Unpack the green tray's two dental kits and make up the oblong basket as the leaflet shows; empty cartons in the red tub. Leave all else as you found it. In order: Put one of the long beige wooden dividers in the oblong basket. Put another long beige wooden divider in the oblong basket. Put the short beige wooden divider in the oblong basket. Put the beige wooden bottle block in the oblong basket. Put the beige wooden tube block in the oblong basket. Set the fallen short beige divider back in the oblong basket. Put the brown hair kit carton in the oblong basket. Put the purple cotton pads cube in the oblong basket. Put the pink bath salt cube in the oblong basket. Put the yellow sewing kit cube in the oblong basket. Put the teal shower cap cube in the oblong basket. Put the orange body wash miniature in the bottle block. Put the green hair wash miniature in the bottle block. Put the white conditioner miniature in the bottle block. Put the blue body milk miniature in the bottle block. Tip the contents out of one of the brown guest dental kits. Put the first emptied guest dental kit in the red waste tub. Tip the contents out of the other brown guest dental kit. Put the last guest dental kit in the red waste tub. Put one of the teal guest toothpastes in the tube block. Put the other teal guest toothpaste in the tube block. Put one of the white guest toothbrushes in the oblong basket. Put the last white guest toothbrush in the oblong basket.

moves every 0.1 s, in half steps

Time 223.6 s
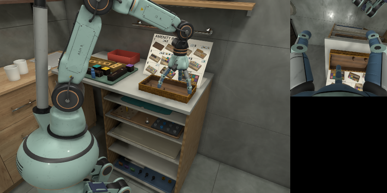C530 R539602457500600500437500578142t500418647i571541647m429541647e458513439

hold
R500496500
R500484500e498484498
R500468500e500468498
R500456500e500458498
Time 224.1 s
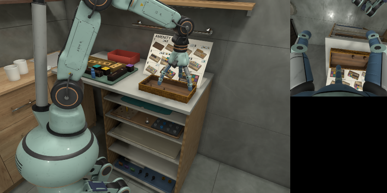C530 R539597457500600500437500578142t500418647i571541647m429541647e458509438

R500448500e498458498
R502450500e498460498
R502456502e500460498
R500460502e500460500
R500462500e500458500
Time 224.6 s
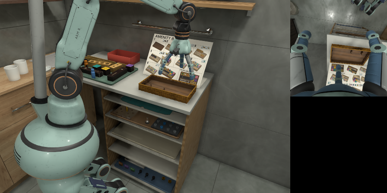C530 R539584458500600500437500578142t500418647i571541647m429541647e458498438

R500460500e500458500
R502458500e500456500
R500462500e502456500
R500472498e504456501
Re504470501
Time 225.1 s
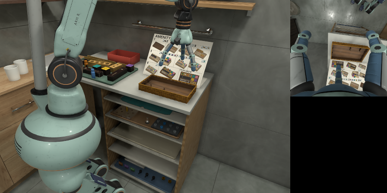C530 R539574457500600500437500578142t500418647i571541647m429541647e458486438

hold
R498502500
R496496499
hold
hold
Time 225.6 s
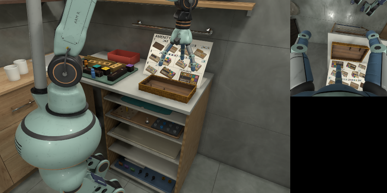C530 R539575457500600500437500578142t500418647i571541647m429541647e458485438

B501502503
B503507510
B506514520
B510520529
B512526536
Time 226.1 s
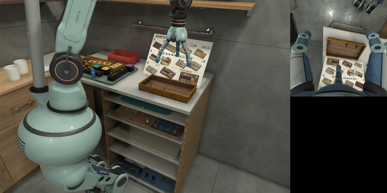C530 R535575472500600500432500573142t500418647i571541647m429541647e456485445

B513529541
B514533547
B515535550
B516535550
B515534549
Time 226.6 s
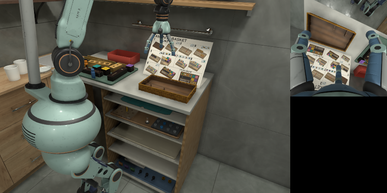C530 R519575509500600500420500559142t500418647i571541647m429541647e447485468

B514533547
B513530542
B511525536
B509519529
B507514521
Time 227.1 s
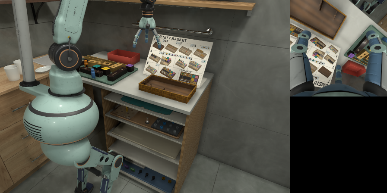C530 R502575535500600500412500548142t500418647i571541647m429541647e436485486

B504508511
hold
hold
hold
hold
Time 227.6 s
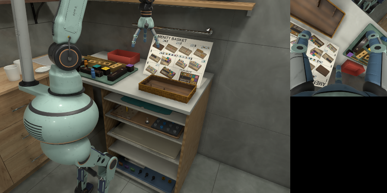C530 R501575537500600500412500547142t500418647i571541647m429541647e435485488

hold
hold
hold
R480498515500504500500t500504500i496498500m504498500
R455498534500508500500t500512500i490494500m510494500
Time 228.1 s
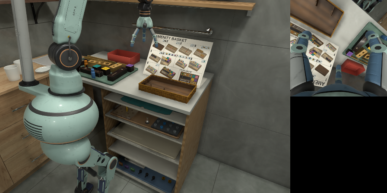C530 R498575540500600500413500549141t500421647i568539647m432539647e434484488

R430496552500512500500i490494500m510494500
R411494566500516500500t500510499i491495499m509495499
R403494571500518500500t500506500i491495500m509495500
R396494576500518502500t500505500i490495500m510495500
R396494578502518502500t500505500i490494500m510494500
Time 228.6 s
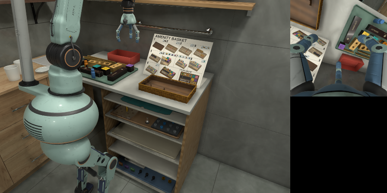C530 R472573558501600499421501562107t500435647i552530647m448530647e427483489

R398494578502518502500t500507500i490494500m510494500
R398494576502518502500t500508500i490494500m510494500
R396494578500518502500t500508500i490494500m510494500
R396494578500518502500t500508500i490494500m510494500
R398496578502520502500t500509500i490494500m510494500
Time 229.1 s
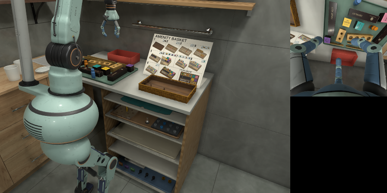C530 R444571579501600499433501574076t500447647i537521647m463521647e423485497

R398496576502518502500t500509500i489494500m511494500
R400494574502518500500t500511500i489494500m511494500
R409496569502516500500t500512500i489494500m511494500
R418496561502514502500t500512500i490494500m510494500
R436498547502512502500t500512500i495497500m505497500
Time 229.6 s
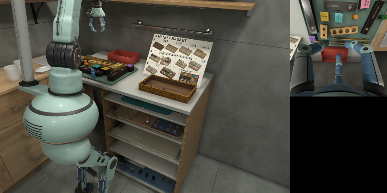C530 R419570597501600500446501584041t500465647i522513647m478513647e418492511

R459498530502508502500t500512500i496498500m504498500
R480498515t500506500i498499499m502499499
Rt500506498i489494496m510494496
R500502500500500500500t500505500i499499500m501499500
Rt500507498i493496497m507496497
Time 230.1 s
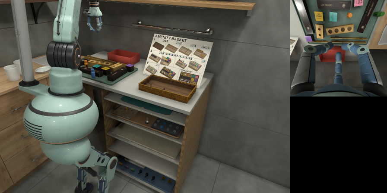C530 R415570600500600500448500585023t500477646i515509645m484509645e416494515

Rt500502501i504502502m496502502
Ri504502501
hold
hold
R497482518509500495500
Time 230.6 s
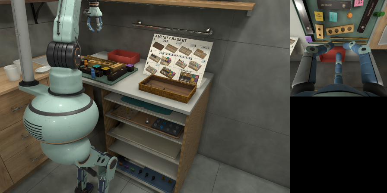C530 R415570601501600501448500585028t500478647i519511646m481511647e416494515

R492470539518500490500
R486484567524502487500
R483510586526502486500
R485546575
R490574551502500500500
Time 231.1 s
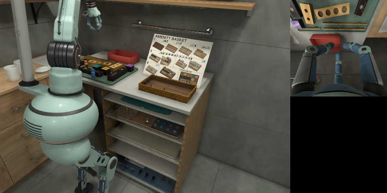C530 R412572619510598517448491585028t500478647i519511646m481511647e413498521

R497586536495502503500
R498588530493502505500
R496588528491500505500
R496586528491500505500
R496588528491500507500
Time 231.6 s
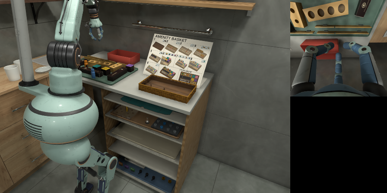C530 R411590625507599511449494586028t500478647i519511646m481511647e412510533

R500502500500500500500
hold
hold
hold
hold
R492512489
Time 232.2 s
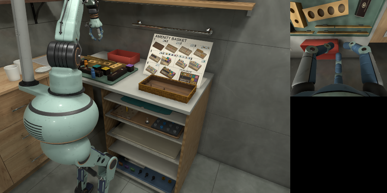C530 R411590625507599511449494586028t500478647i519511646m481511647e412510533

R483526477498500502500
R481544479493498505500
R485558490489498506500
R492562499485498508500
R495548505487498508500
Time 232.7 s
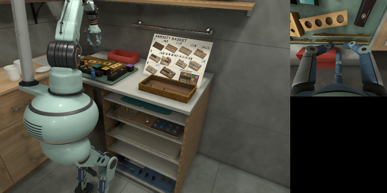C530 R407602621502600504448498585028t500478647i519511646m481511647e412513536

R497528504491498505500
hold
hold
R500500500
hold
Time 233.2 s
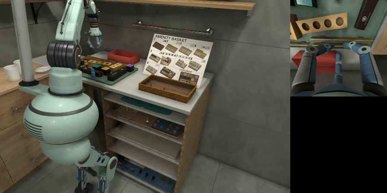C530 R407606621500600500447500585028t500478647i519511646m481511647e412517539

hold
hold
R490490497500502500500
R484488498
R496514516500502500500
R511546538
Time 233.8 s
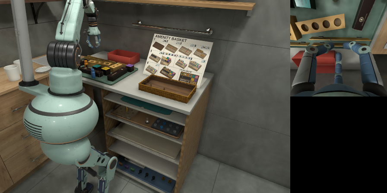C530 R405606622500600500448500586028t500478647i519511646m481511647e411518540

R519560549500502502500
R519558549
R515544537
R510532526
R506516513
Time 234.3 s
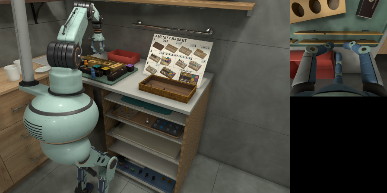C530 R409619633500600499449501586028t500478647i519511646m481511647e412536549

hold
hold
hold
hold
R500518500
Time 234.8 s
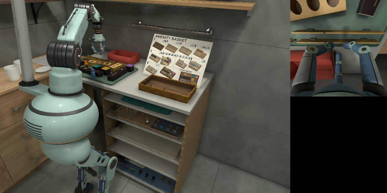C530 R409620634500600500449500586028t500478647i519511646m481511647e412536550

R500536500
R500548500
R500546502
R500540500
R500530500
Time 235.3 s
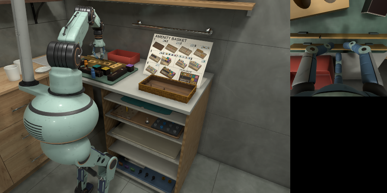C530 R409631634500600499449500586028t500478647i519511646m481511647e412541551

R500516500
hold
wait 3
Rt500506500i496498500m505497500
hold
Rt500506499i496498500m505497499
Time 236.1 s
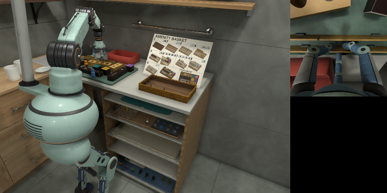C530 R409633634500600500449500586021t500482647i517510646m484509647e412542552

Rt500506500i496498500m505497500
Rt500505500i496498500m505497500
Rt500505500i496498500m505498500
Rt500505500i496497500m505497500
Rt500505500i496497500m501499499
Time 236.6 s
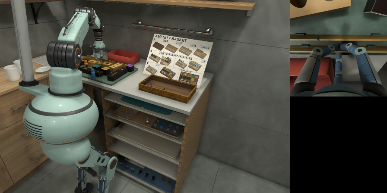C530 R409633634500600500449500586008t500489647i512507647m490506648e412542552

Rt500506500i496497500
Rt500506499i495498500
Ri495498500
Ri498499499m503498499
Rt500506497i495497497m507496497
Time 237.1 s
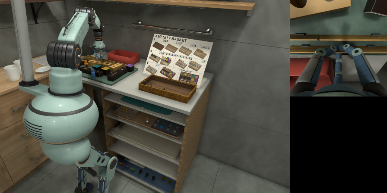C530 R409633634500600500449500586003t500493648i507505648m488507647e412542552

Rt500509495i492495494m511494494
hold
hold
hold
R500490500t500510494i489493493m513491492
R500480500t500512493i487492491m514491491
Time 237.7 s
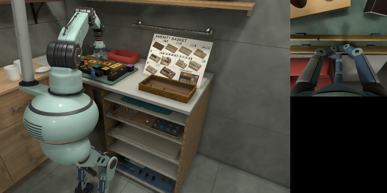C530 R409632634500600500449500586001t500495647i506504646m490507647e412542552

R500470500
R500464500
R500462500
R498468500
R498480500
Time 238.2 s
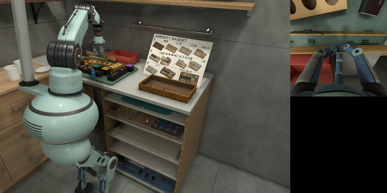C530 R409623634500600500449500586001t500495647i506504646m490507647e412538550

R500494500
hold
hold
hold
R519498483500502498500
R540494463
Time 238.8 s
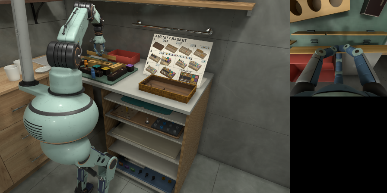C530 R412622631500600500450500587001t500495647i506504646m490507647e413535549

R563490445
R583490429
R591488420500500500500
R591488418
R593492419500500498500
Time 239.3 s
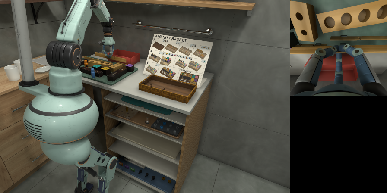C530 R435620611500600501450499586001t500495647i506504646m490507647e424516537

R597496415
R595498415
R593500417500502500500
R595500417500502498500
R595500417
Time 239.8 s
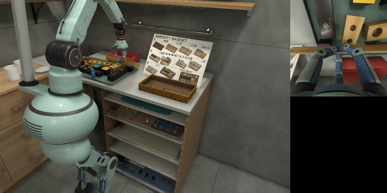C530 R462620588501600502451499587001t500495647i506504646m490507647e435505524

R595500417
R595502417500500498500
R595502417
R595502415
R593500419
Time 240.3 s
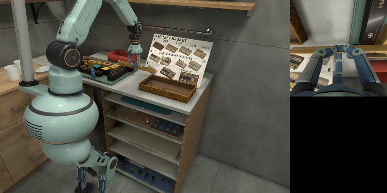C530 R485620567502600503451498587001t500495647i506504646m490507647e445501513

R595500417
R595502417500502498500
R597502415
R595502417
R593502419500500498500
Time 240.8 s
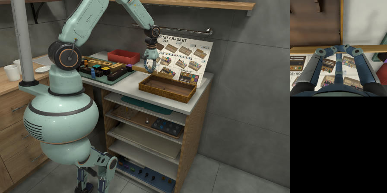C530 R511620544502600503451498587001t500495647i506504646m490507647e457501504

R591502420
R586502424
R577502432499500496500
R570500440
R553500453500502498500
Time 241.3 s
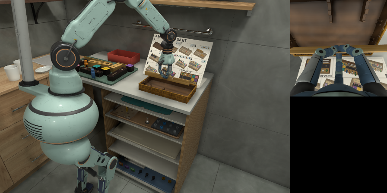C530 R535621523503600504451498587001t500495647i506504646m490507647e468506496

R537500467
R519502483
R507500495
hold
hold
hold
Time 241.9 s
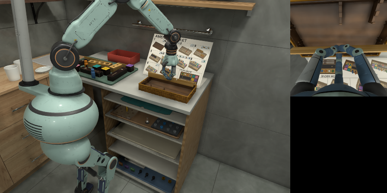C530 R539621520504600504452499588001t500495647i506504646m490507647e471507494

R500512502
R500522502498502500500
R500518502
hold
hold
hold
